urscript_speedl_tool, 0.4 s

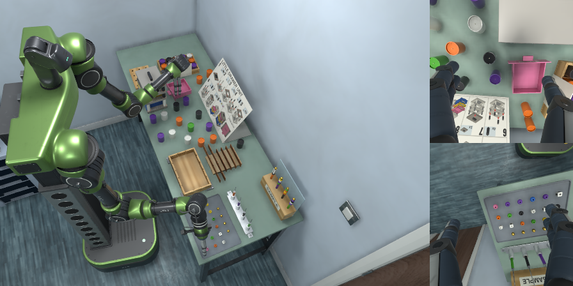R 33 1490 434, 0 100 0, -29 0 96, 126, tips 0 -75 146, 12 74 147, -12 74 147. L -142 1472 1327, -10 99 -5, -37 1 93, 126, tips 0 74 146, 12 -72 147, -12 -72 147. Base. Camera 1669, 6 84 53, 100 -7 0

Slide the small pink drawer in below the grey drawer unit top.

speedl(in_tool([0.000, 0.001, 0.000, 0.00, 0.00, 0.00]), a=5) # right
rq_move(0) # right
set_thumb([0.000, 0.000, 0.000]) # right
set_index([0.000, 0.000, 0.000]) # right
set_middle([0.000, 0.000, 0.000]) # right
speedl(in_tool([-0.070, 0.167, 0.159, 0.03, 0.01, -0.17]), a=5) # left
rq_move(0) # left
set_thumb([0.000, 0.000, 0.000]) # left
set_index([0.000, 0.000, 0.000]) # left
set_middle([0.000, 0.000, 0.000]) # left
set_base([0.000, 0.000, 0.000])
